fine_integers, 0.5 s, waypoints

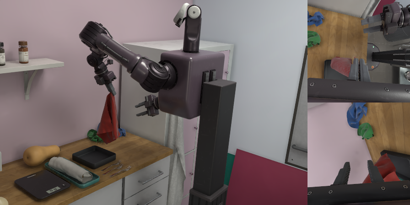R 440 -105 1137, 86 20 -47, -51 29 -81, 41. L 493 42 1251, -24 -41 -88, -97 2 25, 2. Base. Camera -760 1257 1708, 60 -75 -27, -77 -64 6
43975,-10537,113683,-13552,16225,-5741,4054,49324,4172,125088,19109,-18487,1608,175,0,0,0

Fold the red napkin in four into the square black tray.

43145,-9774,112850,-12970,16510,-4763,4054,49069,4075,125052,19459,-18111,881,286,-3,-2,0
